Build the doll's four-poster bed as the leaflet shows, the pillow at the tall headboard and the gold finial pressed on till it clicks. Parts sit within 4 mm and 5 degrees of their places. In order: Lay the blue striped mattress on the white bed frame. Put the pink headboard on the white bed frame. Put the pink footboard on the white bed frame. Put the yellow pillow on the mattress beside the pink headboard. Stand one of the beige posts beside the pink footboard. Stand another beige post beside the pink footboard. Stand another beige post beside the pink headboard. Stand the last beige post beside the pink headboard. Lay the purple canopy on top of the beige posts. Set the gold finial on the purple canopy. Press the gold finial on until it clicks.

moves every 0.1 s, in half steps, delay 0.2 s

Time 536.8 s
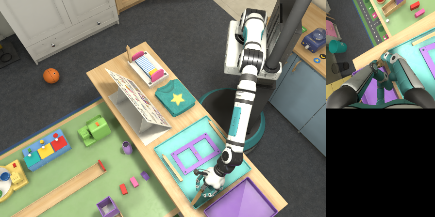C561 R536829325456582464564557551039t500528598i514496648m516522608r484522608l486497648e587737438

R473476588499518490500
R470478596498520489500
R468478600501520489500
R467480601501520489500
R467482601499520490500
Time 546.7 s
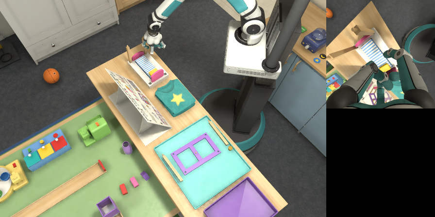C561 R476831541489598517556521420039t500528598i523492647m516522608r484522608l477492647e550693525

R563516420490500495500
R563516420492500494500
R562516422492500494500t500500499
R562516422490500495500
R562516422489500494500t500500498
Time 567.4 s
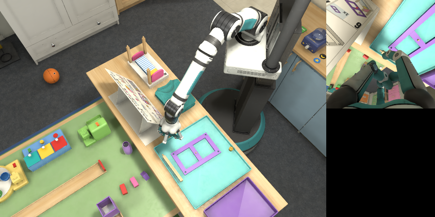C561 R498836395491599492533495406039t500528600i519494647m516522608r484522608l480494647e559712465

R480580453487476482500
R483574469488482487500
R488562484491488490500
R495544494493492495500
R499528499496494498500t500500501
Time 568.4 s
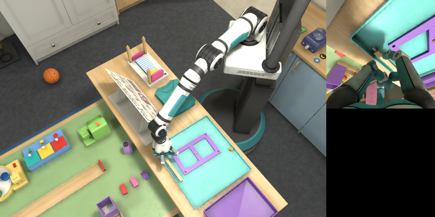C561 R493863380513597481554477419039t500528600i519494647m516522608r484522608l480494647e547752457

Ri498501500l502501500
hold
hold
hold
Rt500500501
Rt500500502
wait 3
Rt500500498
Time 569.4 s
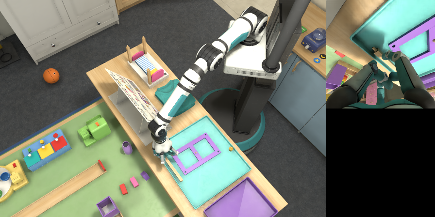C561 R493863380513597481554477419039t500528600i517495647m516522608r484522608l482494647e547752457

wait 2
R504514499
R506528498500500503500
R507528499t500500501
R506516500t500500502
R504508502500500500500
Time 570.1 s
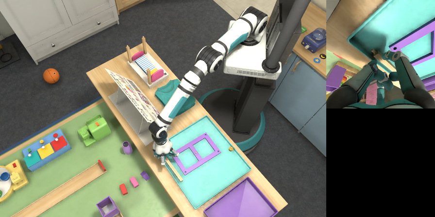C561 R494867379512598481554478419039t500528598i517495647m516522608r484522608l482494647e547755457

hold
R508498506500504500500
R514498509500510500500t500500498
R516496510500510500500t500499499
R515498511500510500500t500499499
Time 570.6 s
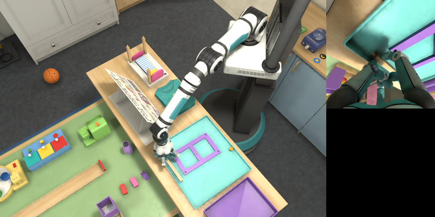C561 R495869380512598481552478418039t500528600i517495647m516522608r484522608l482494647e547756456

R511498506500508500500t500500499
R507498505500504500500
Rt500501500l501500499
R503496503t500500502
Rt500500502l501499499
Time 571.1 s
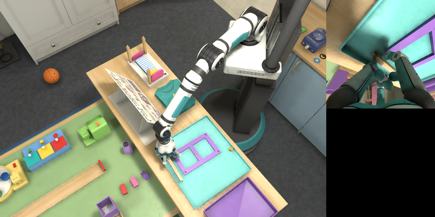C561 R497869381510598480546478414039t500528598i517495647m516522608r484522608l482495647e548751456

hold
Rl499500500
R499500499500496500500t500500498l499500501
R495502497500494500500
R496504498499496501500
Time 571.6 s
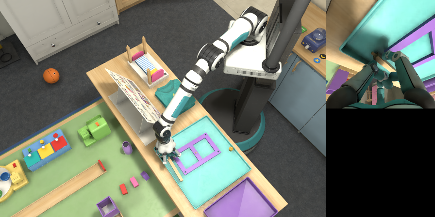C561 R497869381510598481547478414039t500528600i517495647m516522608r484522608l483494646e548750456

R500508500
R503506500
R503504503t500500501
R503502503t500500502
hold
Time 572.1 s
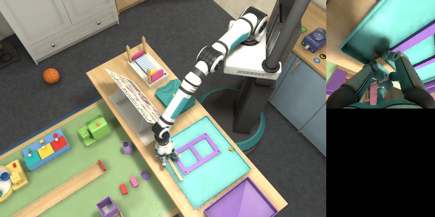C561 R496871380511597480549478416039t500528598i517495647m516522608r484522608l482494647e548754456

Ri502498500
Ri503498500
Rt500500498i498499500l503501500
Ri496500500
Rl503501500
Rl503501500
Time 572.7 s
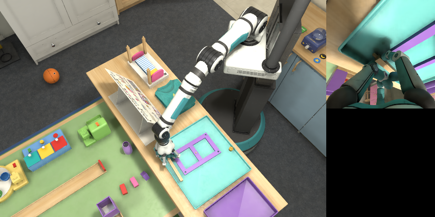C561 R496872380511597480549478416039t500528599i516494646m516522608r484522608l483494647e548755456

Ri497501500
Rt500500501i497502500l503501500
Rt500500502
Ri497503500l504501499
Rl505501498
Ri495502498l506501497
hold
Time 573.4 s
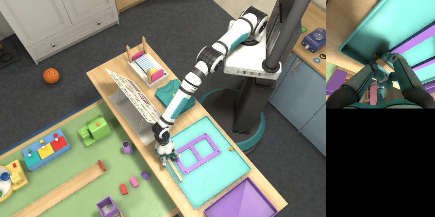C561 R496872380511597480549478416039t500528600i514497648m516522608r484522608l485496648e548755456

hold
R503486500499500499500
R503474500497500497500
R504460499495500497500
R507450493493500495500
R512438487489500494500
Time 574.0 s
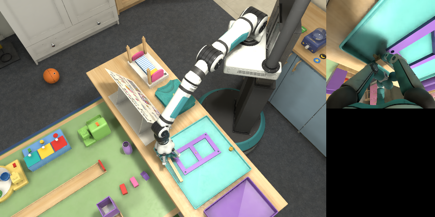C561 R496869380512597479549476416039t500528600i514497648m516522608r484522608l486496648e547753456

R516428478488498492500
R520424469486500491500
R527428461486500491500
R531432454486500491500
R536438447486500491500
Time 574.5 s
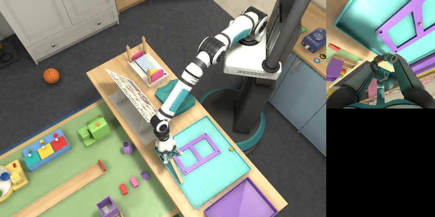C561 R501849372519593468546462420039t500528600i514498648m516522608r484522608l486496648e549740458

R538450440485500489500
R539458436485500489500
R541470437486498491500
R539478441488500492500
R534482451491500492500
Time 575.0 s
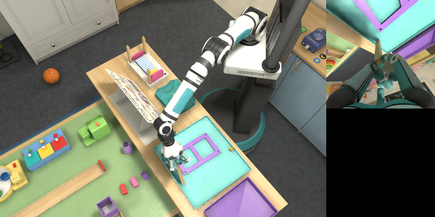C561 R510836356527586457543449425039t500528600i514498648m516522608r484522608l486496648e552739455

R526482463492500494500
R515484481
R506482495
R503486500
R503492503
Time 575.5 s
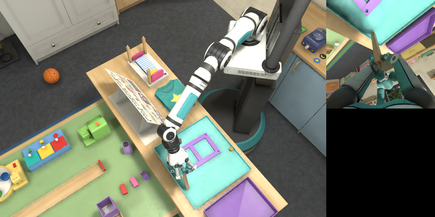C561 R517832346531582452540443428039t500528600i514498648m516522608r484522608l486496648e555743452

hold
hold
hold
R504490510501502499500
R504482520503506497500
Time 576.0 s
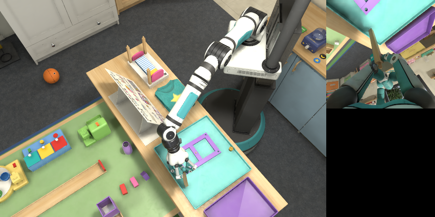C561 R517831346531582452540443429039t500528600i514498648m516522608r484522608l487496647e555742452

R506478534506508498500
R508480549509508495500
R507482563512512492500
R505484575515514492500
R506482591515516492500
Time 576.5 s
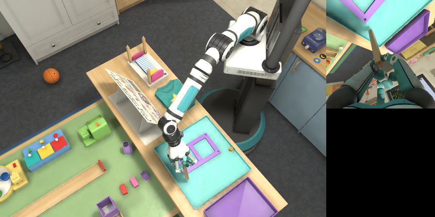C561 R518827354531583454533445423039t500528600i513498648m516522608r484522608l487496647e556733455

R508482600516518491500
R505484605516518491500
R503486606517518493500
R503488606517518493500
R502488605516518494500
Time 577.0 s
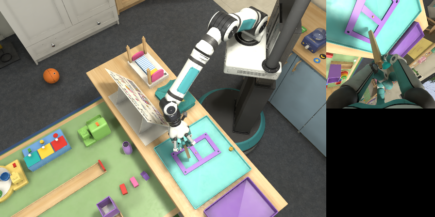C561 R518824380530587461515455412039t500528600i512498647m516522608r484522608l488496647e557713466

R499488608516518497500
R496490607516520497500
R498490606514520498500
R495490606514520498500
R495490606513520499500
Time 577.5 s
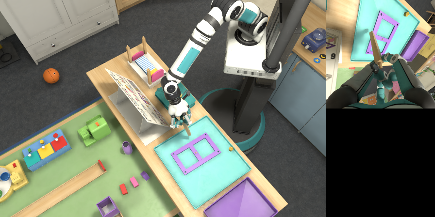C561 R518821410527591467496467406039t500528600i514498648m516522608r484522608l487496647e560699479

R492492606511520501500
R489492606513520502500
R489494606513520502500
R489494606511520504500
R486494605510522505500
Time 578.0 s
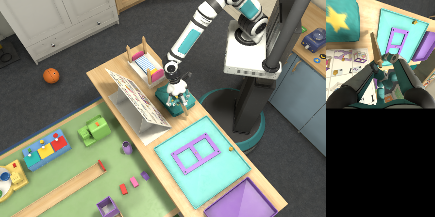C561 R515819439521594473477477405039t500528600i514498648m516522608r484522608l486496648e563689493

R484494605508522506500
R482494607507522507500
R481494605505522509500
R479496604506522510500
R477498603505524512500
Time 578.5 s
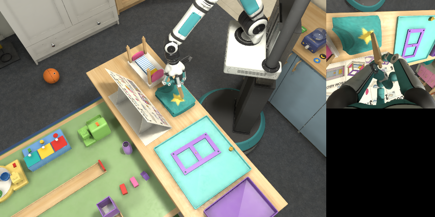C561 R510818468510596475458482411039t500528600i514498648m516522608r484522608l486496648e568683506

R474500603503524513500
R471500603500524516500
R468502600499524517500
R469504594499524517500
R469508586498524515500
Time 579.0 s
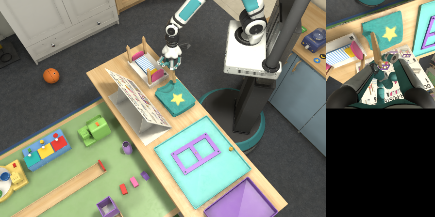C561 R502819496493597476442477422039t500528600i514498648m516522608r484522608l486496648e571680517

R473512572496522517500
R477514555496518514500
R485518537496514511500
R491518524498512510500
R498514513
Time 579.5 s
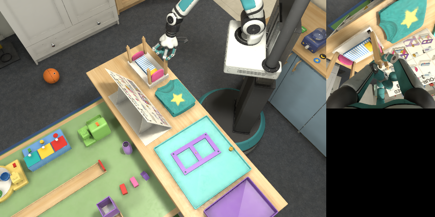C561 R493822516476594475431465436039t500528600i514498648m516522608r484522608l486496648e569681525

R503510503
R501506499500502500500
hold
hold
hold
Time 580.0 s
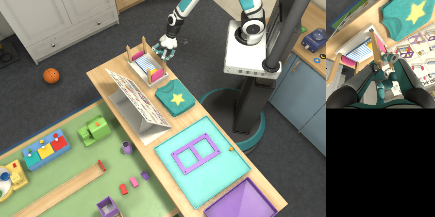C561 R492825518472593476429463440039t500528600i514498648m516522608r484522608l486496648e566682526

R503498503
R504500502
R504500502
R505500503
R505500503
R505500503
R507500502
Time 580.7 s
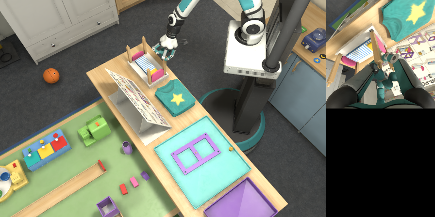C561 R493826518472593476429463440039t500528600i514498648m516522608r484522608l486496648e566682526

R507500502
R505498503
hold
R504502502
R504506502
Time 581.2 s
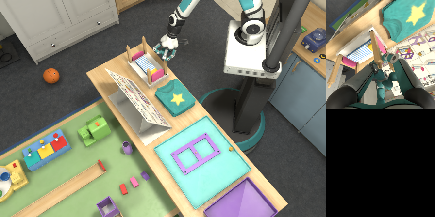C561 R493826518472593476429463440039t500528600i514498648m516522608r484522608l486496648e566682526

R503508503
R501510501500498500500
R500510500
R500508500501500499500
R500508500
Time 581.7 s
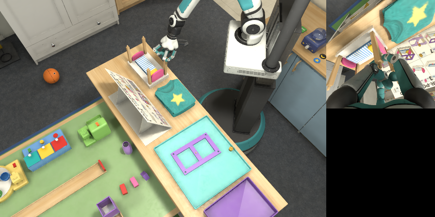C561 R493829518472593476430463439039t500528600i514498648m516522608r484522608l486496648e564684527

R499508501500500497500
R499508501
R499508501500500497500
R499508499
R499508499
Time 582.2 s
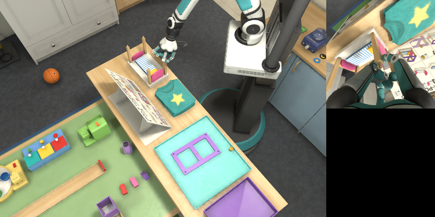C561 R492832518474594477429465439039t500528600i514498648m516522608r484522608l486496648e561686527

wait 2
R503498503
hold
Rt500500498i503499500l497499500
R501498501501500499500t500500499
Ri508498503l492498503
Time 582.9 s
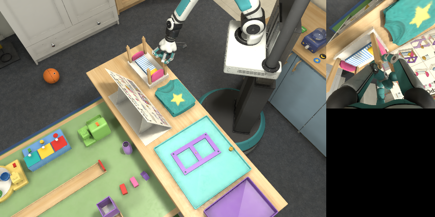C561 R492833518475594477429465439039t500528600i514498648m516522608r484522608l486496648e559686527

R503498500500500500500t500500501i508498503l492498503
Ri507496503l492497503
Rt500500501i507496503l492497503
Ri507495502l492497502
R503500503t500500499i508496502l492497502
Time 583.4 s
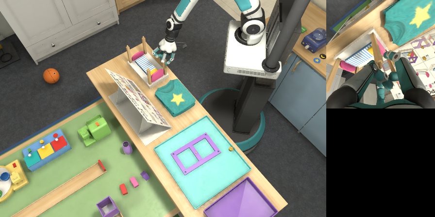C561 R492833518475594477428466439039t500528599i522495651m516522608r484522608l478494650e559686527

Ri508496502l492497502
Ri508497502l492497502
Ri508497502l492497502
Ri508497501l492497501
Rt500500501i508497501l492497501
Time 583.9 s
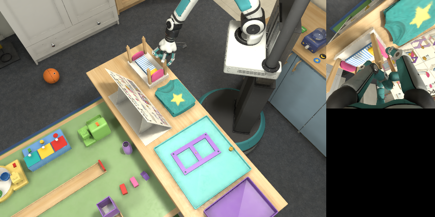C561 R492833518475594477428466439039t500528599i533489654m516522608r484522608l466490653e559686527

R503492503i514495501l486495501
R505476503t500500501i514495501l486495501
R508456501500496500500t500500501i514496500l486495500
R512442487501488499500i511497499l487496499
R513440467501482499500i509497499l488496499
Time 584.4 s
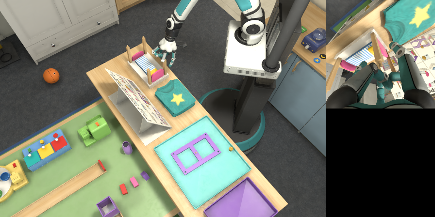C561 R492831518475594477428466439039t500528599i548484656m516522608r484522608l451484655e561685527

R515458436502474496500i509497498l489496498
R520482411502468496500i509497498l490497498
R522500401503468497500i509497498l492497498
R523510402501468499500i510497497l491497497
R524518404499470499500i510497497l491497497
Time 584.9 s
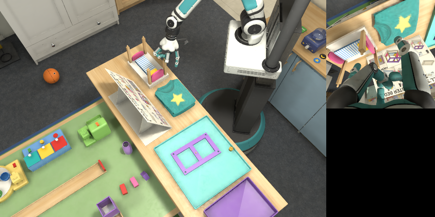C561 R497820502483595475444469423039t500528600i564479654m516522608r484522608l433478654e571680519

R526522405497470497500i510497497l491497497
R526522405497472497500i511497496l490497496
R529524405499472499500i510497496l491497496
R530526407497472500500i509497496l492498497
R530526407496472498500
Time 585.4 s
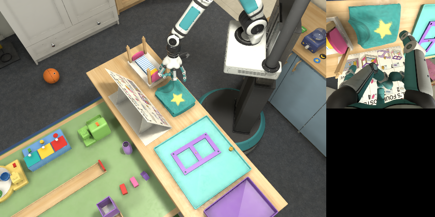C561 R503826474493596472467471410039t500528600i578475650m516522608r484522608l420474649e565684508

R528526408496474498500
R531528408496474498500
R534528409494474500500
R534526409494474500500
R533528410494474500500
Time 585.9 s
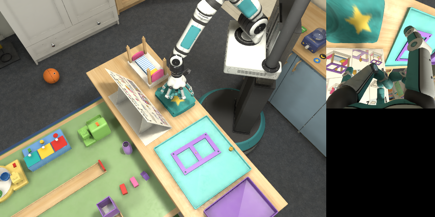C561 R511833450501595469488470405039t500528600i585473647m516522608r484522608l414472647e561689497

R533528410493474501500
R535528410493474501500
R537530412493474501500
R537530412492476499500
R537530412492476499500
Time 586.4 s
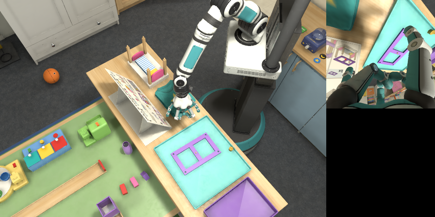C561 R520841424509594467513466407039t500528600i585473647m516522608r484522608l414472647e559698482

R537532412493476501500
R538532413493476501500
R538534416492476499500
R535534421490478501500
R529532437493484501500
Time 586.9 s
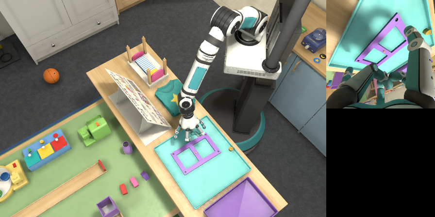C561 R531851399518592465534461415039t500528600i585473647m516522608r484522608l414472647e559710466

R523526453493488501500
R516522470494490500500
R510516484
R503508495
R501500501499500501500
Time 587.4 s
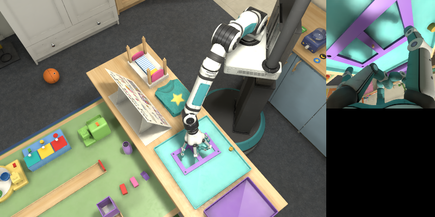C561 R538860383523590463547456423039t500528600i585473647m516522608r484522608l414472647e560722457

hold
R501498501
hold
hold
hold
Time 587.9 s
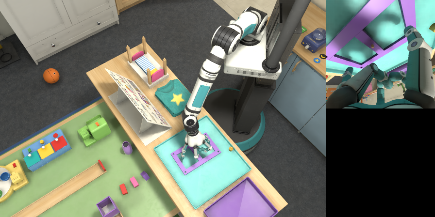C561 R539861382523590462547456424039t500528600i585473647m516522608r484522608l414472647e560723456

hold
R501510499
R504524496
R504532496
R504534496
R504524499500500500500
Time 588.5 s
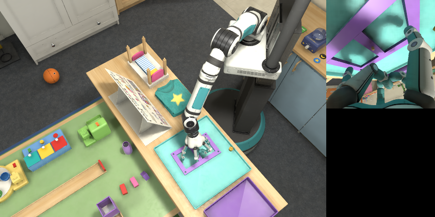C561 R539865381523590462547456424039t500528600i585473647m516522608r484522608l414472647e560726455

R503514503
R500504503
hold
hold
Ri508497496l493497496
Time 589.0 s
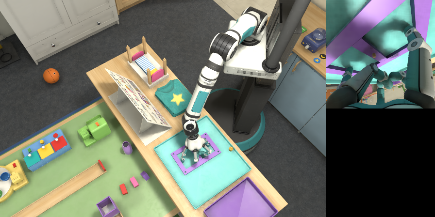C561 R539870381523590462547456424039t500528600i585473647m516522608r484522608l414472647e559731453

hold
Rl494498496
Rl495498496
Ri507499497l493499495
Ri509498495l490498494
Ri512498494l488499494
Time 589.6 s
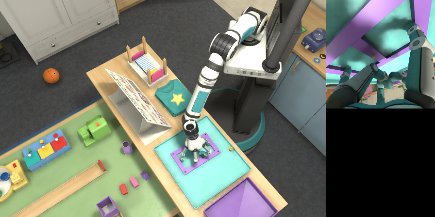C561 R539870381524590463547456424039t500528600i590470644m516522608r484522608l411470643e559731453

Ri512498493l490501496
Ri513498493l492502497
Ri512499493l492503497
hold
R503498500
R503496500
R503486503
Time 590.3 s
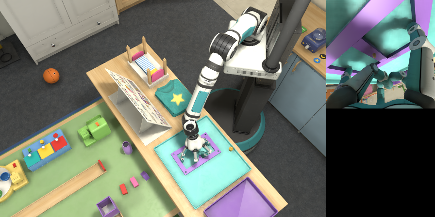C561 R539870381523590462547456424039t500528600i591470644m516522608r484522608l412473645e559731453

R501474504
R501458510503508500500
R500442518506516500500
R496430538507520502500
R491428559508524503500
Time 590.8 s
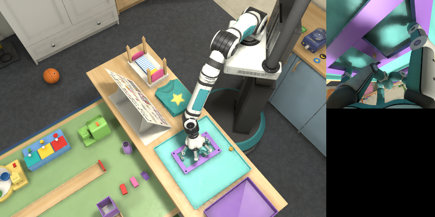C561 R539865381522590463545456422039t500528600i591470643m516522608r484522608l412473645e560726455

R488432574507526505500
R485438583507526505500
R479444588505526503500
R476450588505526503500
R473456590505524503500
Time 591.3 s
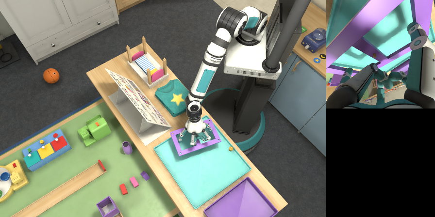C561 R536847397511593464527462411039t500528600i592470643m516522608r484522608l412473645e565705467

R472458592505524503500
R469460594504524502500
R466464594503524503500
R464466593503524503500
R463468591503524503500
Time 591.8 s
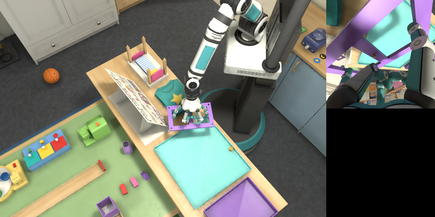C561 R526834425499594466504466406039t500528600i592470643m516522608r484522608l412473645e569689486

R460470591503524503500
R459472592501524501500
R456474592501522501500
R456476592500522503500
R453478592500524503500
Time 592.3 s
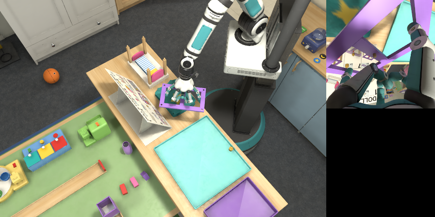C561 R516826447491594468485466407039t500528600i592470643m516522608r484522608l412473645e571683498

R452478591500524503500
R451478589499522501500
R451482589499522501500
R448484589499522501500
R446484587499522501500
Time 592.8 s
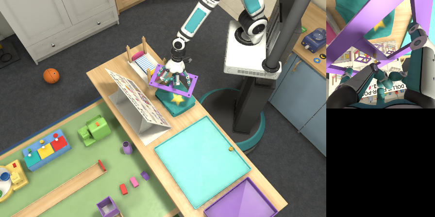C561 R502820472482593469466465413039t500528600i592470643m516522608r484522608l412473645e572680510

R446484587497522503500
R447486585497522503500
R444488584497522503500
R441490584497522503500
R440494583496522501500
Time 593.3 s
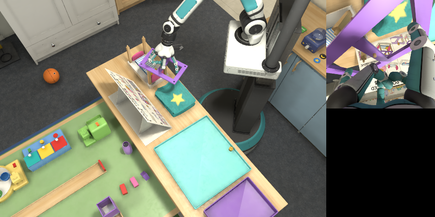C561 R486816496475592470449461423039t500528600i592470643m516522608r484522608l412473645e569681519

R438496581496522501500
R441500579496522501500
R443504572496520501500
R452510558496516501500
R466514543496514501500
